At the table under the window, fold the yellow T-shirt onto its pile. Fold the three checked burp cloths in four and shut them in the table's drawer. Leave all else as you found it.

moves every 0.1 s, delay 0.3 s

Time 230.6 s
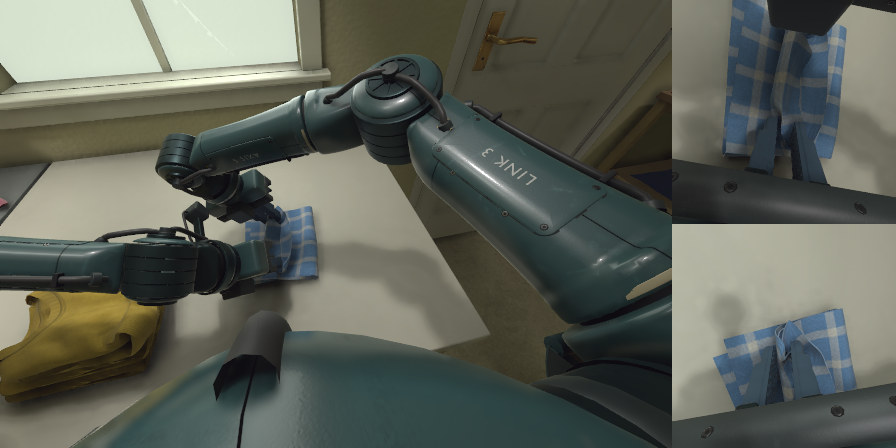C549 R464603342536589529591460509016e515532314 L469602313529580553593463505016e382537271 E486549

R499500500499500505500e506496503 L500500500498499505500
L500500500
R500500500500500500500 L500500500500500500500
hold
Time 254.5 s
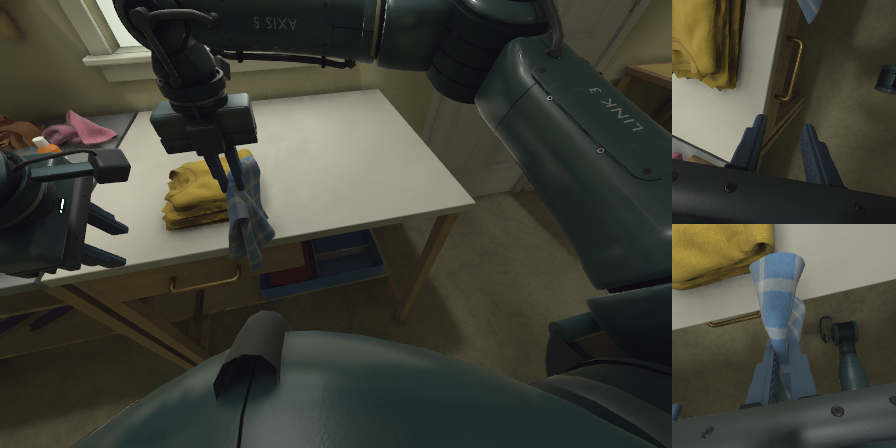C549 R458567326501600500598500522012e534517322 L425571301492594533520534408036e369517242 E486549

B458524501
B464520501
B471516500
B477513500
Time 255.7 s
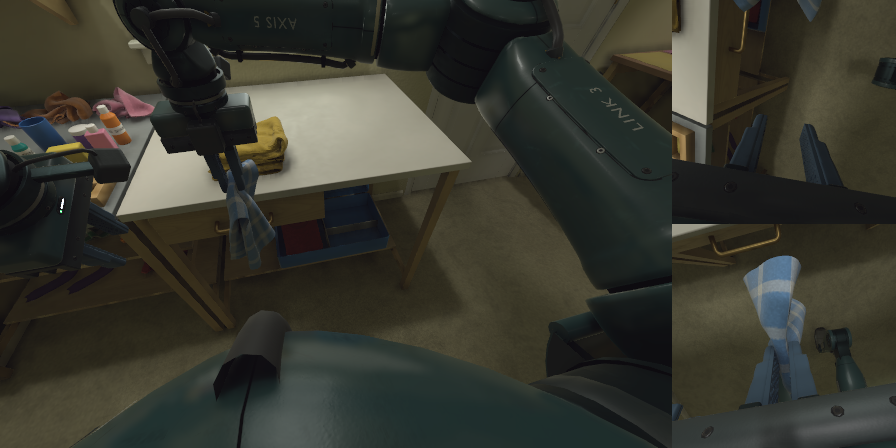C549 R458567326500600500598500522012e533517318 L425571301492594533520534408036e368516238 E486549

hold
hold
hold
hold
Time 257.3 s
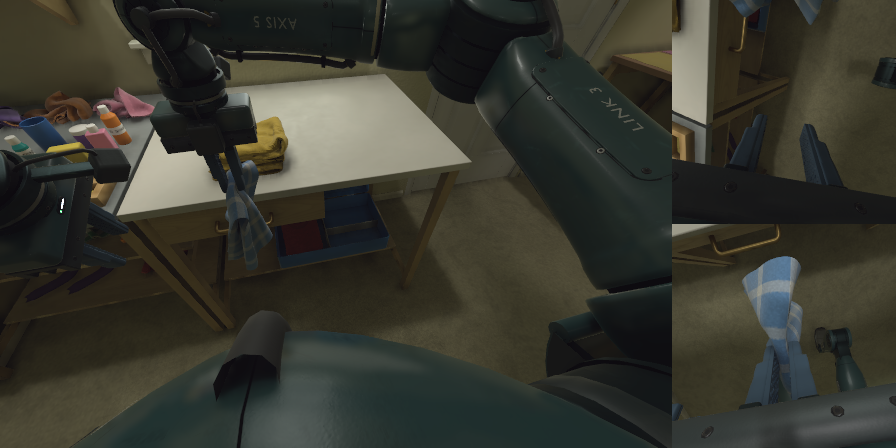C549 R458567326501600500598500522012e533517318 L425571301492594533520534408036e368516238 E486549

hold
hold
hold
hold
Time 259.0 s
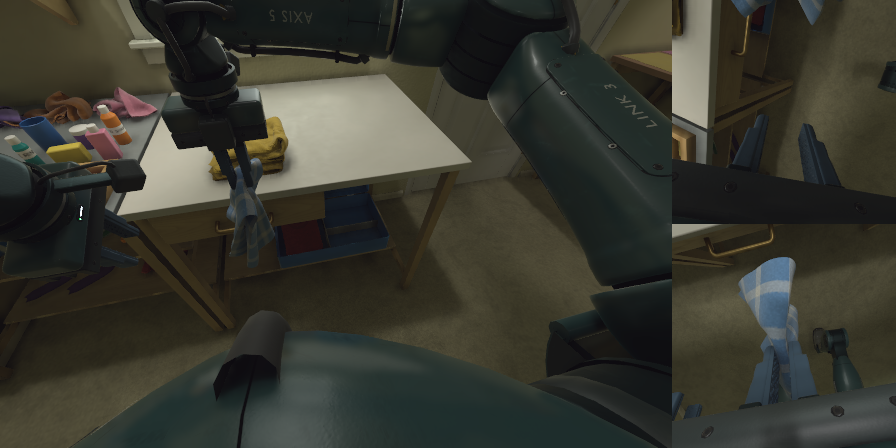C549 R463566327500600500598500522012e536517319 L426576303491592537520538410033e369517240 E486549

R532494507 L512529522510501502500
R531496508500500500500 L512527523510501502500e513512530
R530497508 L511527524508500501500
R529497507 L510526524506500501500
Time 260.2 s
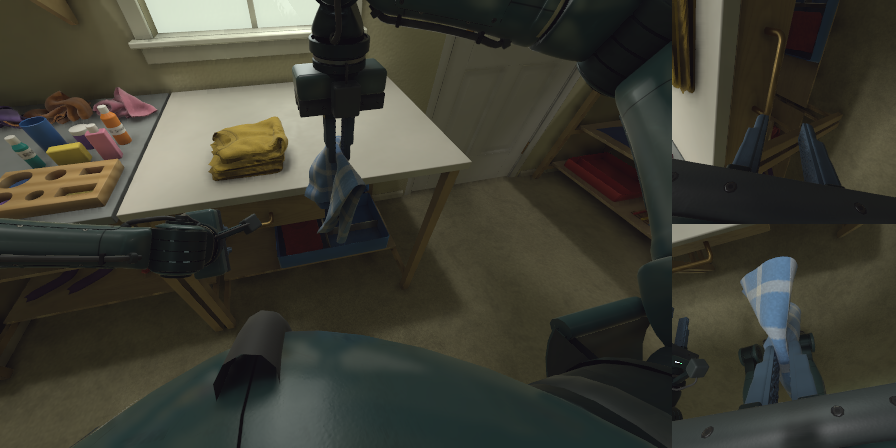C549 R501560336500600500598500522012e574517318 L440611336485573566516568428033e386536275 E486549

L502504507
hold
R500500500
hold
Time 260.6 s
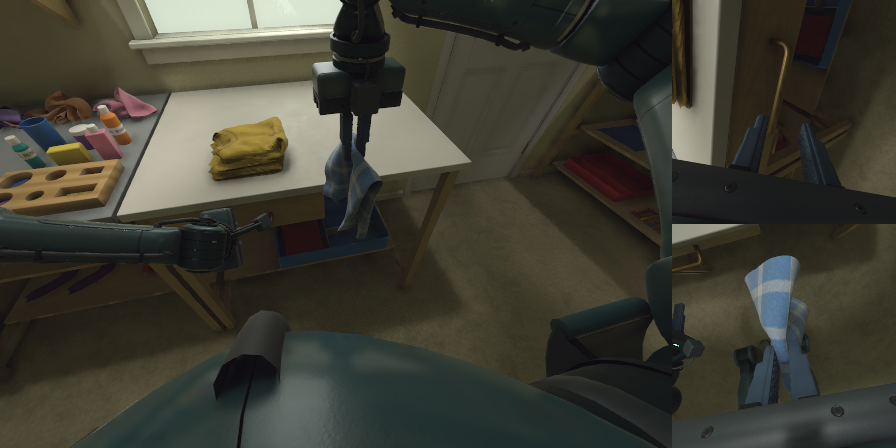C549 R505560337500600500598500522012e577518317 L441615342485571569516571431033e389540278 E486549

hold
hold
hold
hold
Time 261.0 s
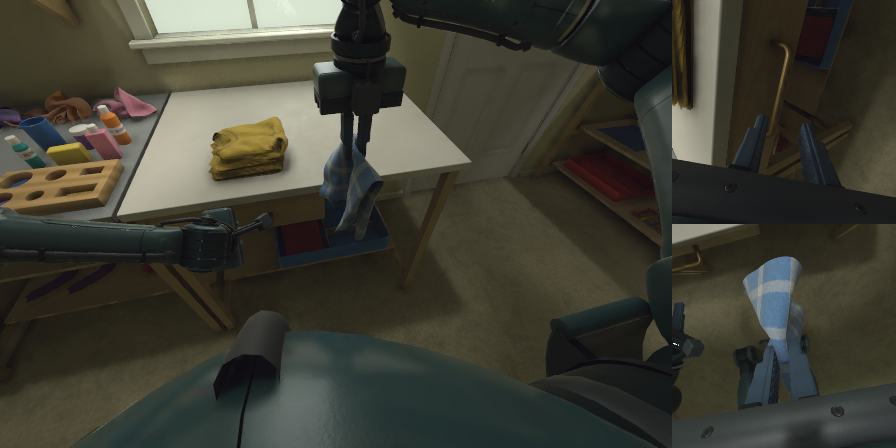C549 R505560337500600500598500522012e577518317 L442615342485571569516571431033e390540279 E486549

hold
hold
hold
hold
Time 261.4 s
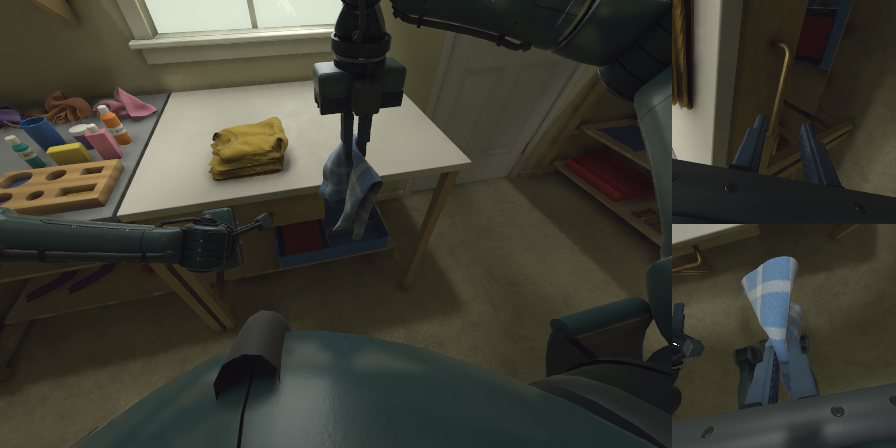C549 R505560337500600500598500522012e577518317 L442615342485571569516571431033e390540279 E486549

hold
hold
hold
hold
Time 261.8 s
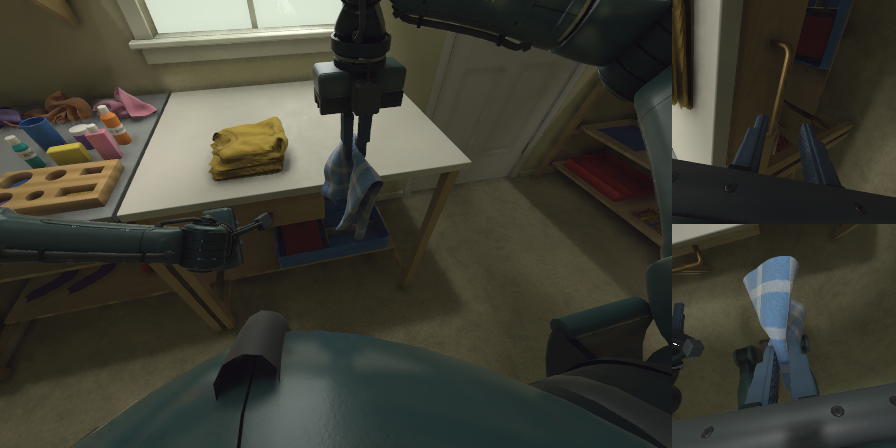C549 R505560337500600500598500522012e577518317 L442615342485571569516571431033e390540279 E486549

hold
hold
hold
hold
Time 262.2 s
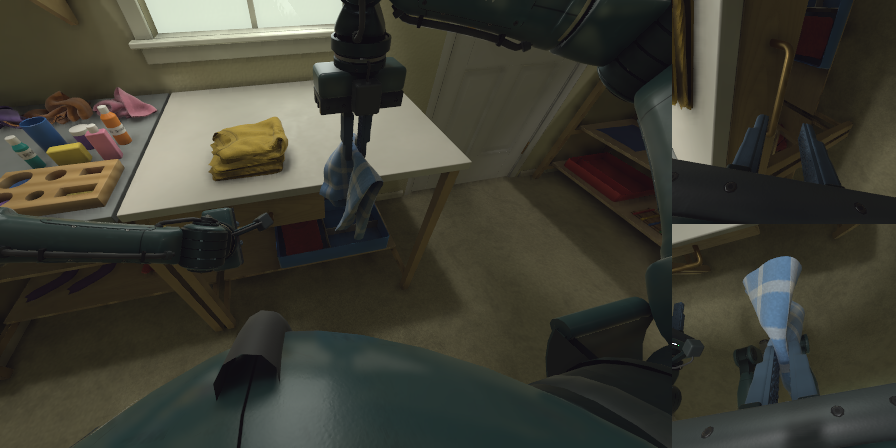C549 R505560337500600500598500522012e577518317 L442615342485571569516571431033e390540279 E486549

hold
hold
hold
hold
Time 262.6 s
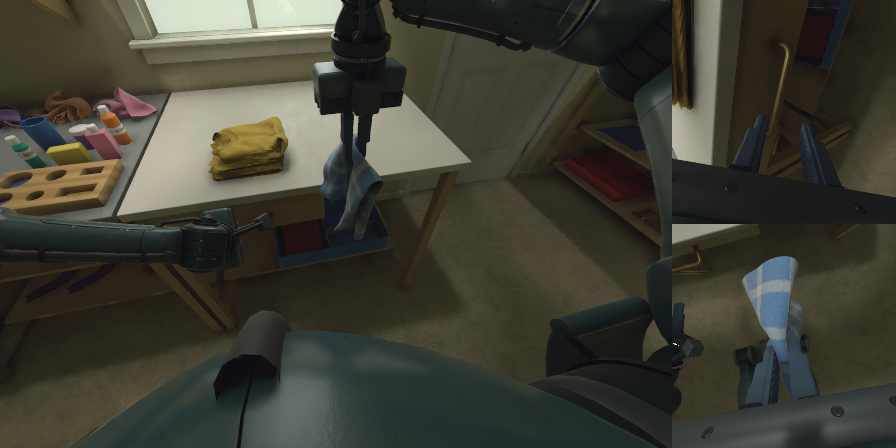C549 R505560337500600500598500522012e577518317 L442615342485571569516571431033e390540279 E486549

hold
hold
hold
hold
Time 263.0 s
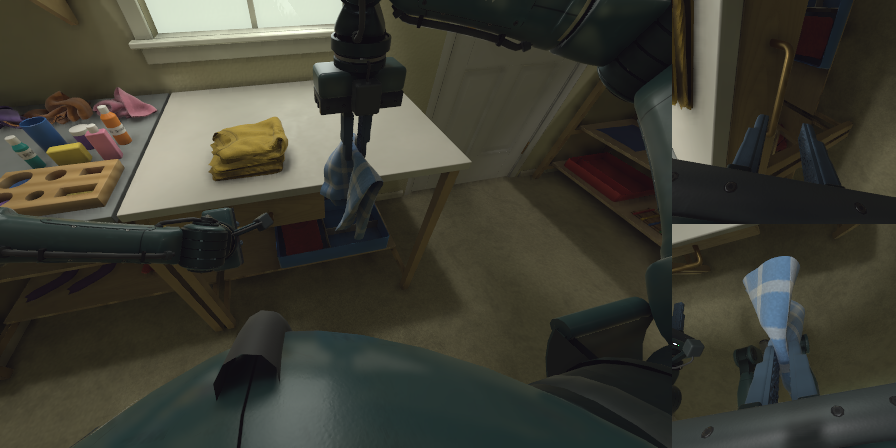C549 R505560337500600500598500522012e577518317 L442615342485571569516571431033e390540279 E486549

hold
hold
L500503505500500500493
L499506510
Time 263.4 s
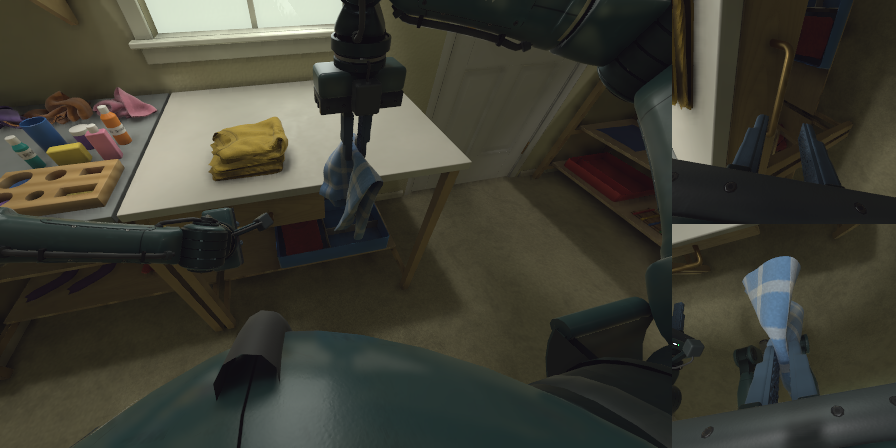C549 R505560337500600500598500522012e577518317 L442615342485571569516571431033e390540279 E486549

L499510515
L499512518
L499513519500501500500
L498514518
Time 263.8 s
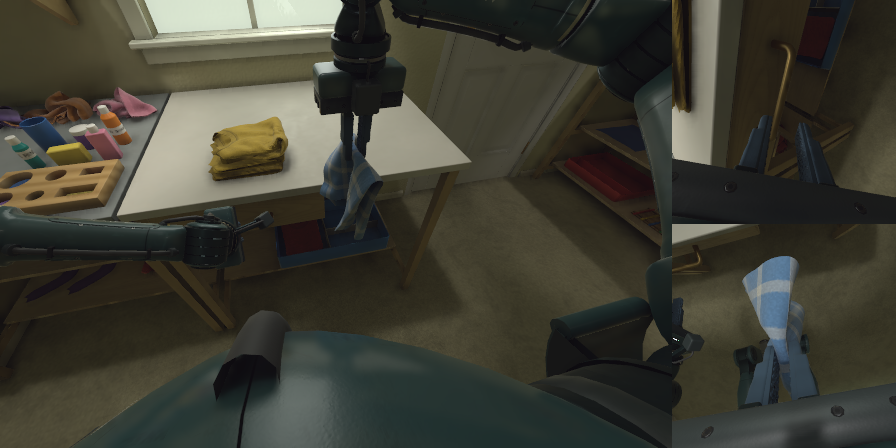C549 R505560337500600500598500522012e577518317 L441616345484571569516571431026e390541279 E486549

L497515518
L497515517e510506507
L497514514e509506506
L497512512
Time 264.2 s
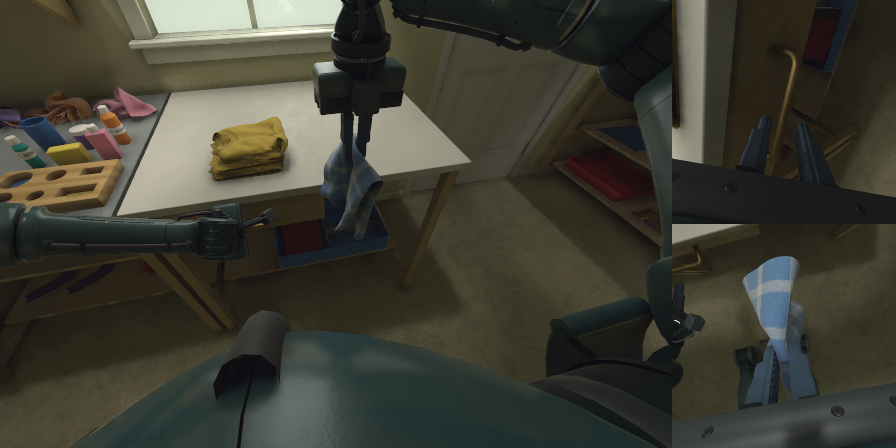C549 R505560337500600500598500522012e577518317 L441622353485571569515571431026e394544282 E486549

R500499500 L498510509
L498508506
L499504503
hold
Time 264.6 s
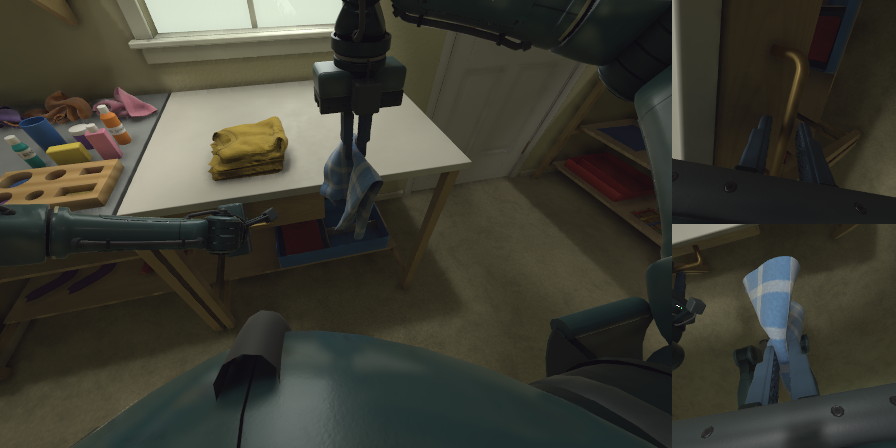C549 R505560337500600500598500522012e577518317 L439628359485571569515571431026e397547284 E486549

hold
hold
L500500500500500500474
hold
hold
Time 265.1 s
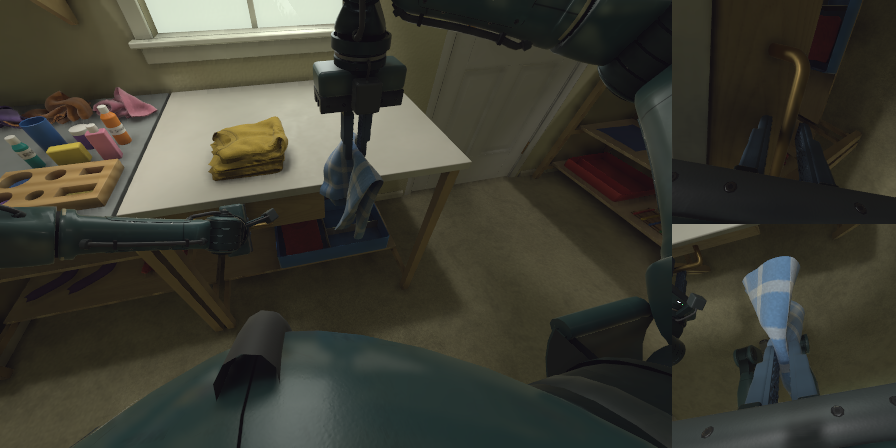C549 R505560337500600500598500522012e577518317 L439629360485571569515571431026e398549284 E486549

L500499501
hold
hold
hold
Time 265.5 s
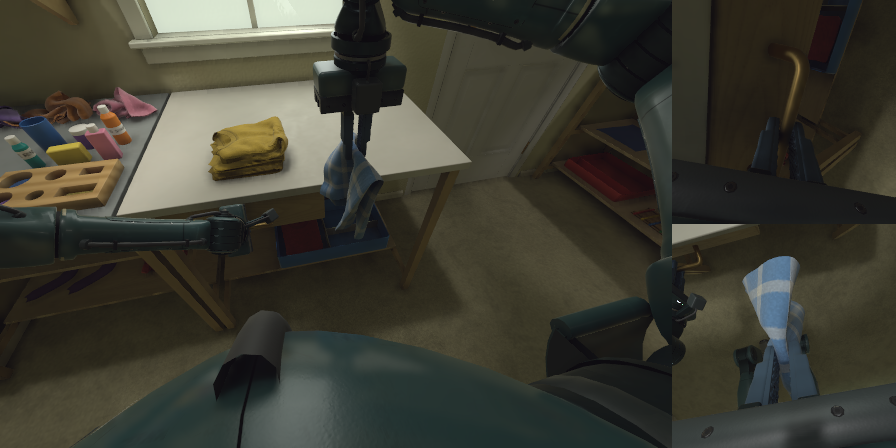C549 R505560337500600500598500522012e577518317 L439629360485571569515571431011e398549284 E486549

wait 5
L501499498
L502499494
L503499487
L505499479
L506499475
L506499474
L506499475
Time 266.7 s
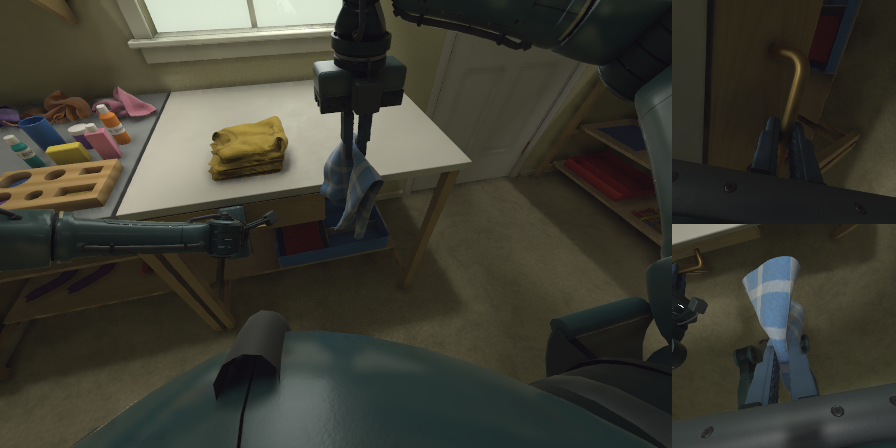C549 R505560337500600500598500522012e577518316 L440629357485571569516571431011e397549283 E486549

L506499475
L506499475
L506499475
L506499475
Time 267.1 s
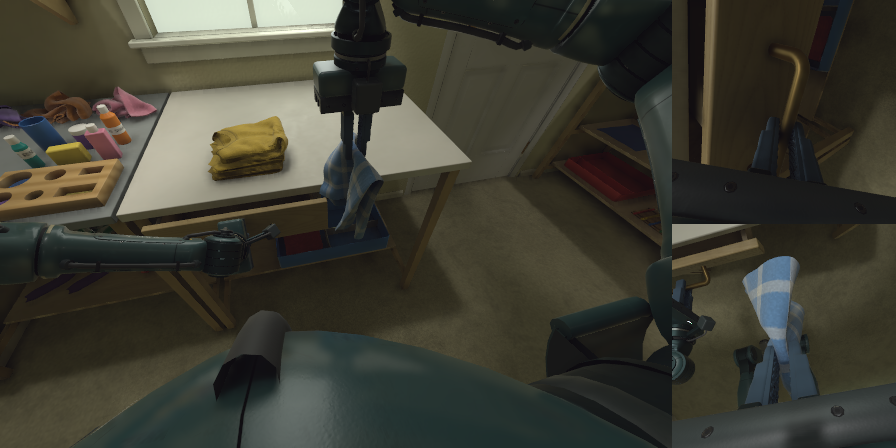C549 R505560337500600500598500522012e577518316 L442629348485570570516571432011e394550281 E486549

L506499475
L506499475
L506499475
L506499475
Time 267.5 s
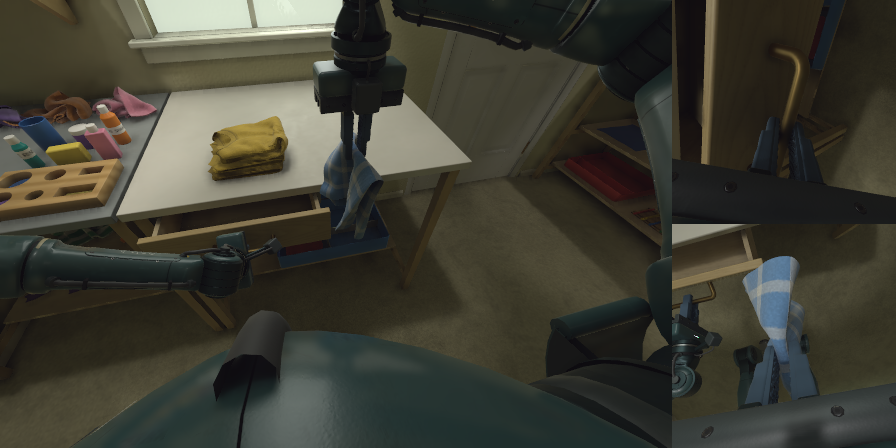C549 R505560337500600500598500522012e577518316 L444630339485570570516571432011e392551279 E486549

L506499475
L506499474
L506499474
L505499475
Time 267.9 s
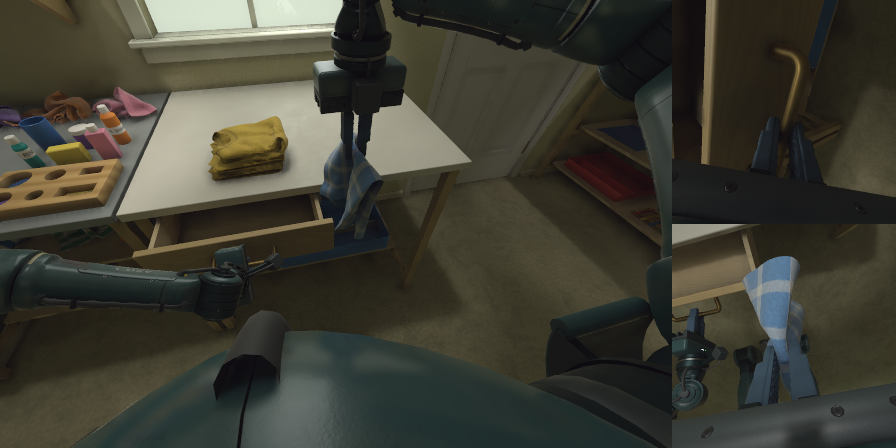C549 R505560337500600500598500522012e577518316 L446630330485570570516571432011e391553278 E486549

L505499478
L504499481
L503499485
L502499490
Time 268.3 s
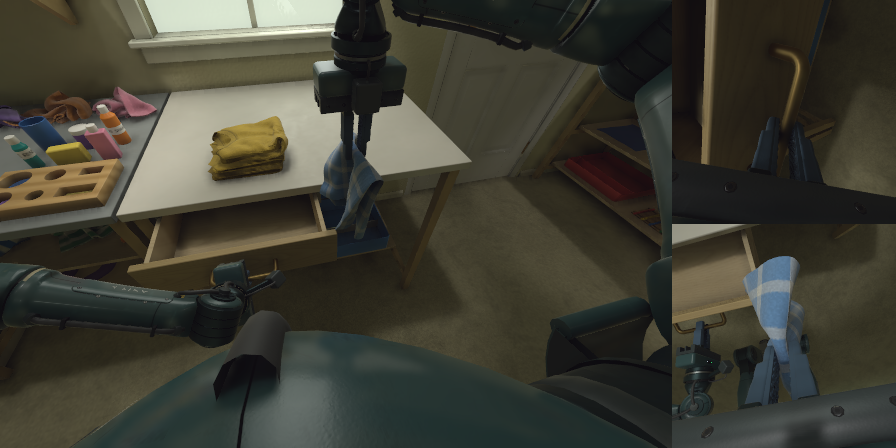C549 R505560337500600500598500522012e577518316 L448630321485570570516571432011e390556276 E486549

hold
L501499495
hold
hold
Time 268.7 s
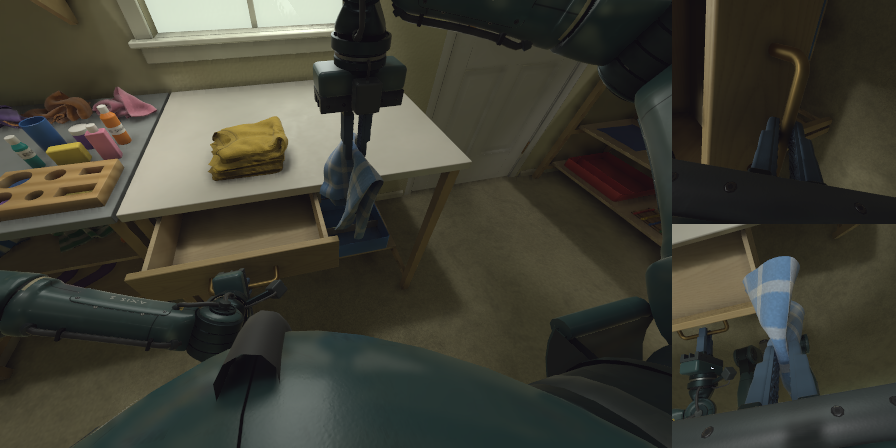C549 R505560337500600500598500522012e577518316 L449630317485570570516571432011e390557276 E486549

hold
L501499495
L501499493
L502499491
L502499490
L502498490
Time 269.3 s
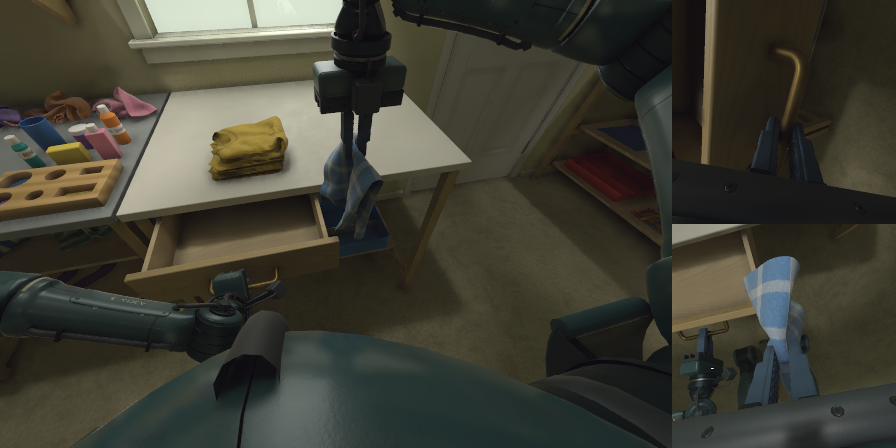C549 R505560337500600500598500522012e577518316 L449630317485570570516571432011e390557276 E486549

L502498490
L502498490
L502498490
L502498490
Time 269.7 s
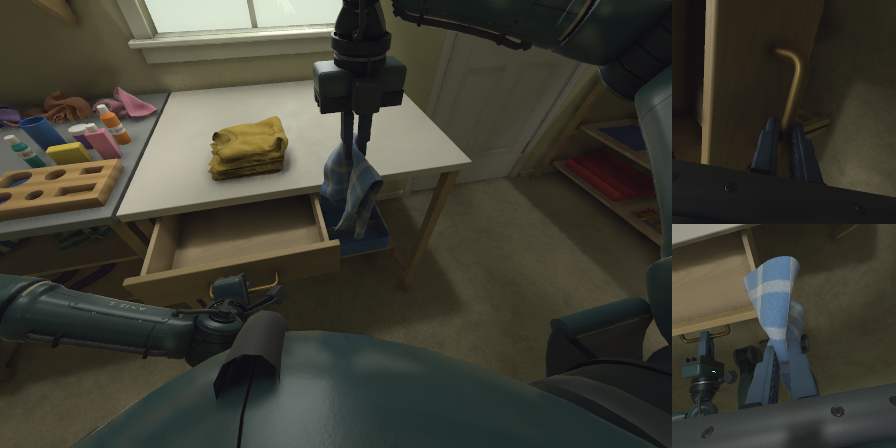C549 R505560337500600500598500522012e577518316 L449630314485570570516571431011e390558275 E486549

L502498491
L502498491
L502498490
L502498490
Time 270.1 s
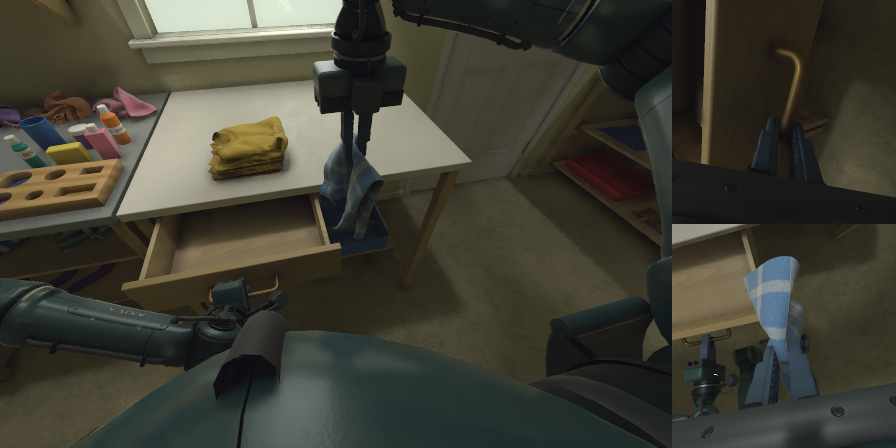C549 R505560337500600500598500522012e577518316 L450630312485570570516571431011e390559275 E486549

L502498490
L502498490
L502498490
L502498490
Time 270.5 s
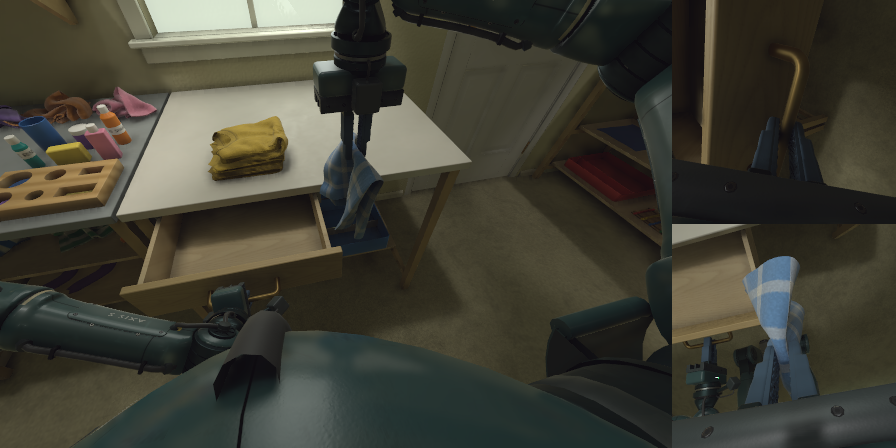C549 R505560337500600500598500522012e577518316 L450630310485570570516571431011e390560275 E486549

L502498490
L502498490
L502498490
L502498490
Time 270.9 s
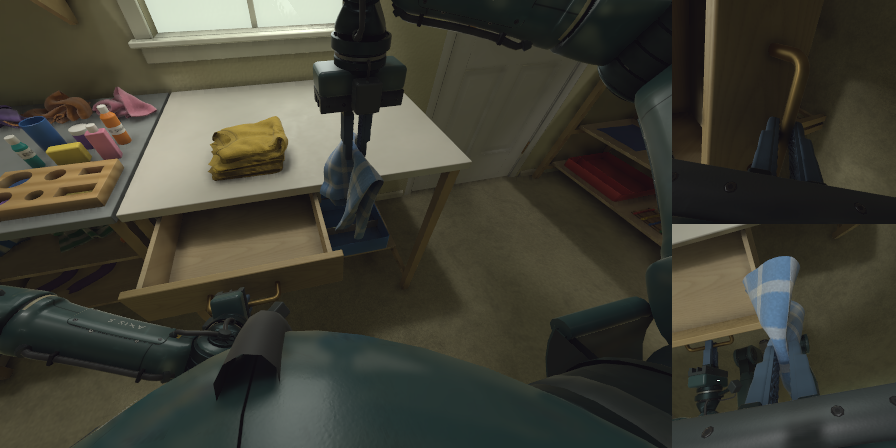C549 R505560337500600500598500522012e577518316 L451630307485570570516571431011e391561275 E486549

L502498490
L502498491
L501498491
L502498490
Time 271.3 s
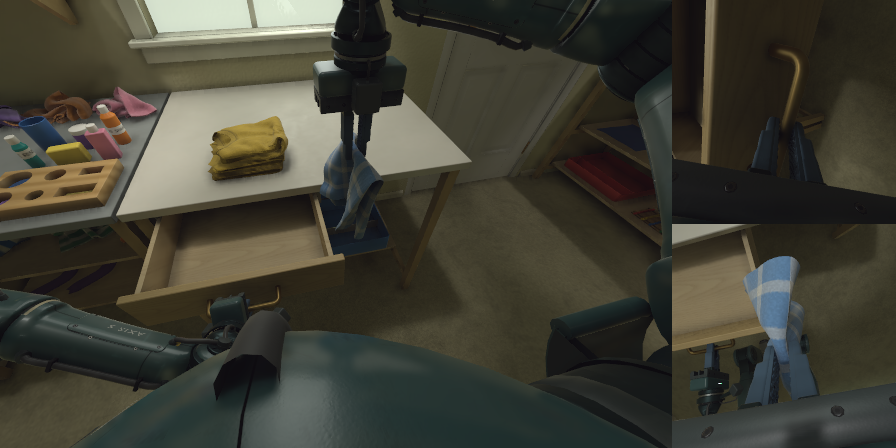C549 R505560337500600500598500522012e577518316 L452630305485570570516571431011e391562274 E486549

L502498490
L502498490
L502498490
L502498490
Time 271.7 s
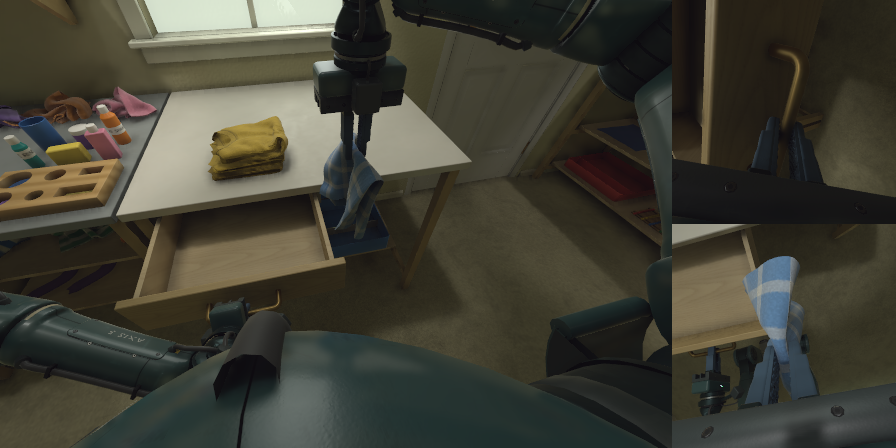C549 R505560337500600500598500522012e577518316 L452630302485570570516571431011e391563274 E486549

L502498490
L501498490
L501498490
L501498490
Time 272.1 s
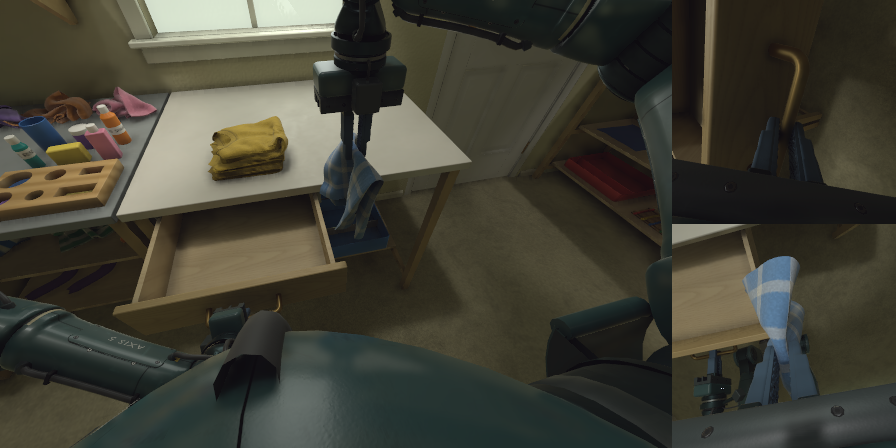C549 R505560337500600500598500522012e577518316 L453630300485570570516571431011e392565274 E486549

L502498490
L502498490
L501497491
L501497492
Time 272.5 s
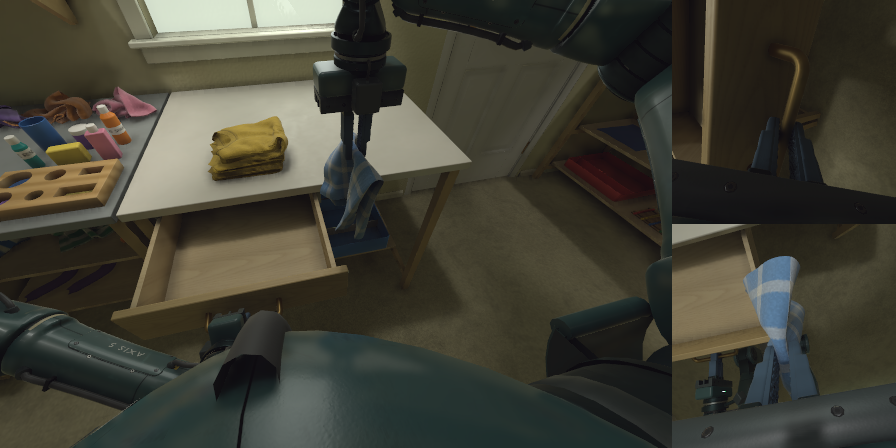C549 R505560337500600500598500522012e577518316 L453630297485570570516571431011e392566274 E486549

L501497493
hold
hold
hold
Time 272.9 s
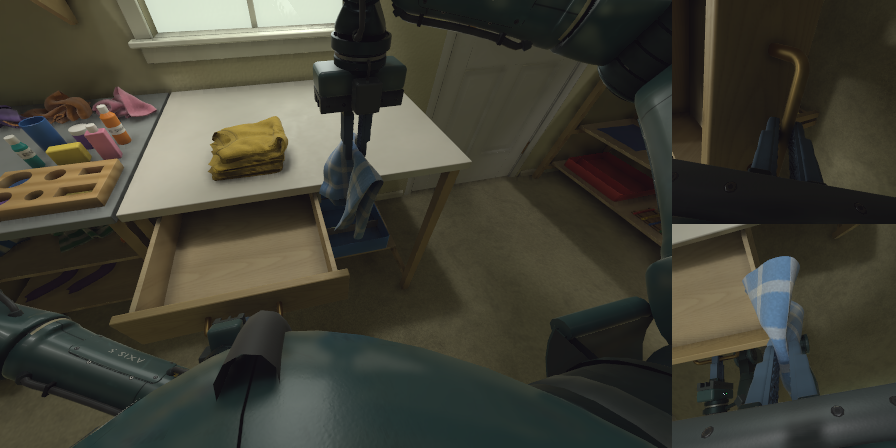C549 R505560337500600500598500522012e577518316 L454630295485570569516571431011e392567273 E486549

R502505503
R504511507
R505518510
R505521511
R504524510
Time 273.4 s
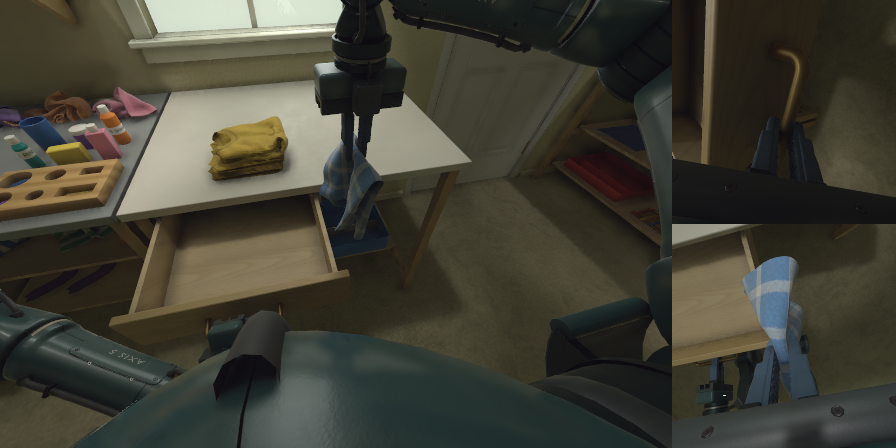C549 R506561338500600500598500522012e577518317 L454630295485570569516571431011e393567273 E486549

R502524509
R500526506500500499500
R499527504501500498500
R497527501501500497500
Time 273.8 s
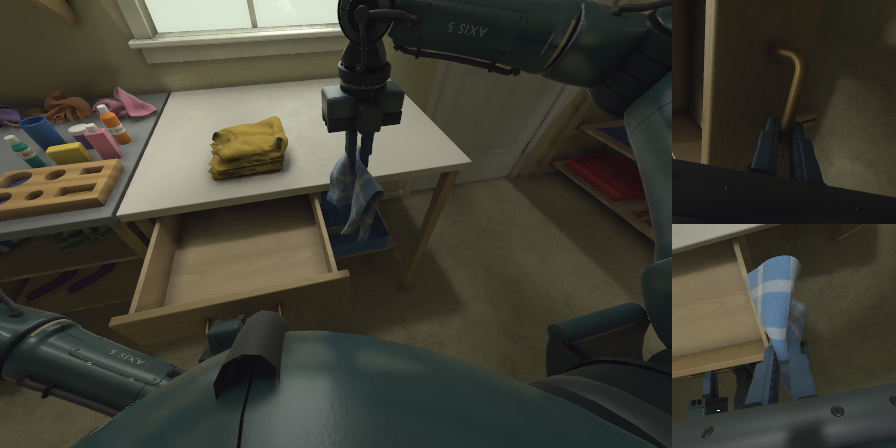C549 R508571343500600500598500522012e579522317 L454630295485571569516571431011e393567273 E486549

R496527500501500496500e490505504
R494522500501500496500
R491517499502500495500
R486512497502500494500
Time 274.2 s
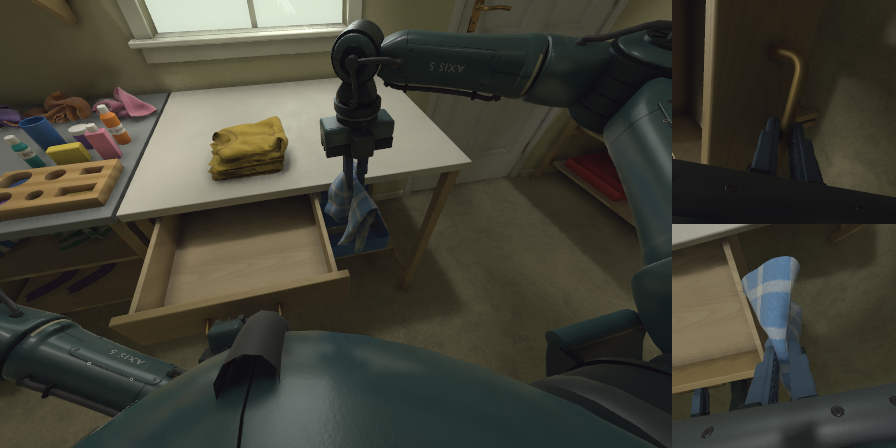C549 R507582344503600500598497522012e577527319 L454630295485571569516571431011e393567273 E486549

R480509495502500494500
R475507494501500494500
R472506494501500495500
R473507494502500495500
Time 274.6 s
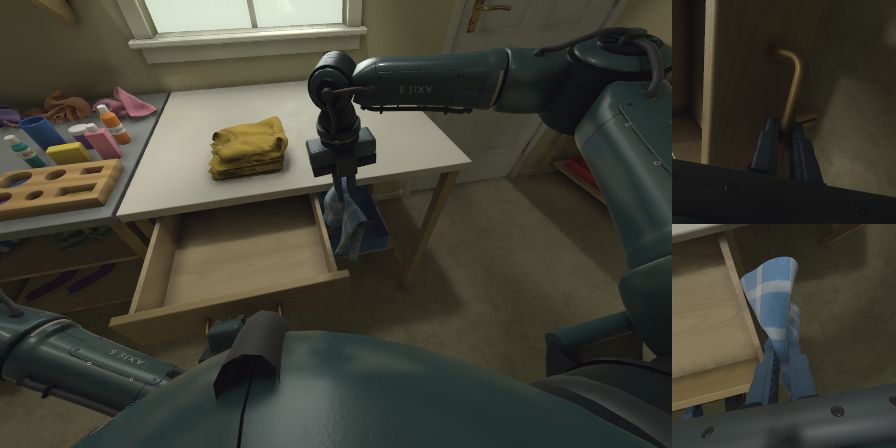C549 R502589344511599502597488521012e570529321 L454630295485571569516571431011e393567273 E486549

R476509494502500495500
R478512494501500496500
R479514495501500497500
R480515495501500497500
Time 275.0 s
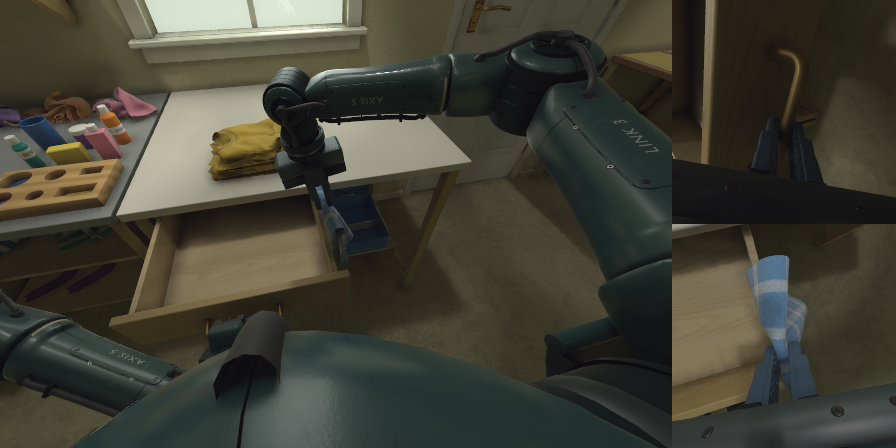C549 R491593342520598504596480521012e555529323 L454630295485571569516571431011e393567273 E486549

R480516495501500497500
R481517495501500497500
R481518495501499497500
R481518495501499497500
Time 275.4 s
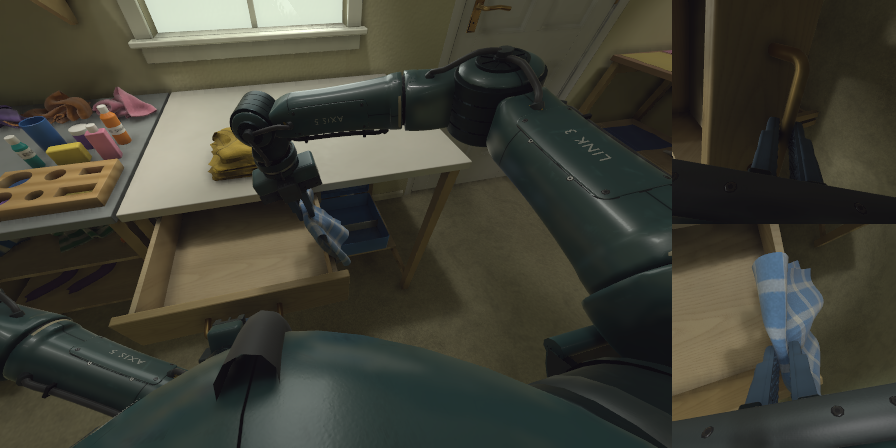C549 R482599340525597505595475521012e543532323 L454630295485571569515571431011e393567273 E486549

R481518495501500498500
R481518495
R481518496500500501500
R481519495
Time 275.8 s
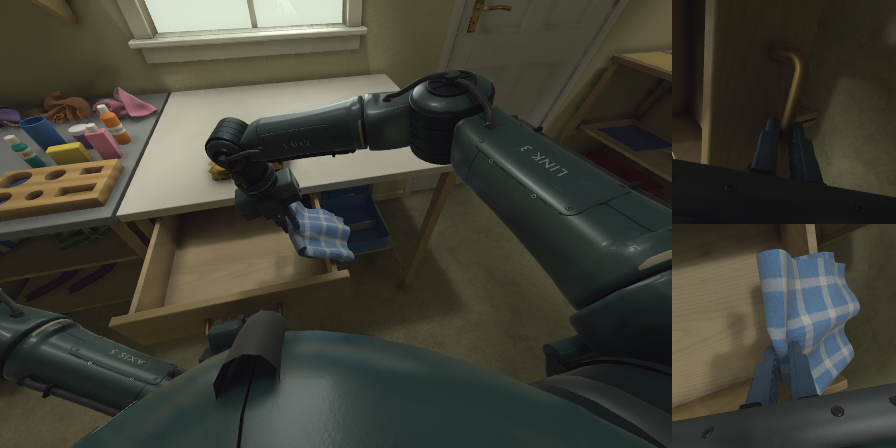C549 R474607338529595506593470521012e532537321 L454630295485571569515571431011e393567273 E486549

R481519495500500502500
R481519495
R481518496500500502500
R481518495500500502500
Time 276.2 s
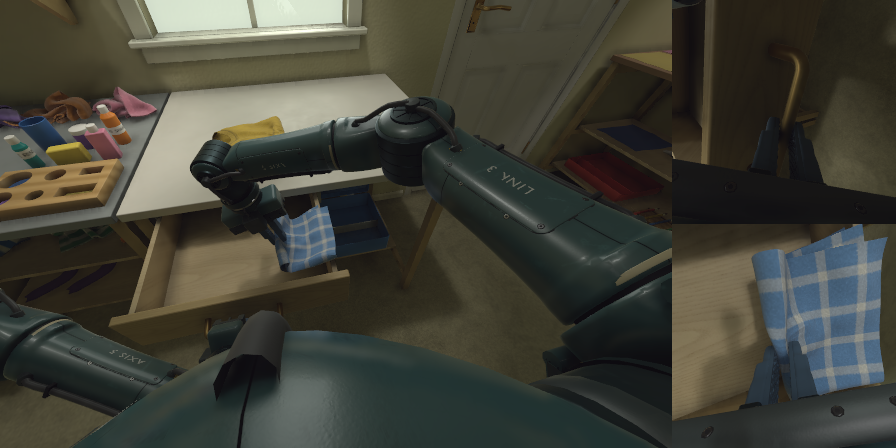C549 R465615336529596506593471521012e522543317 L454630295485571569515571431011e393567273 E486549

R480518495500500503500
R479518495499499505500
R478516495499500507500
R480514495499500507500
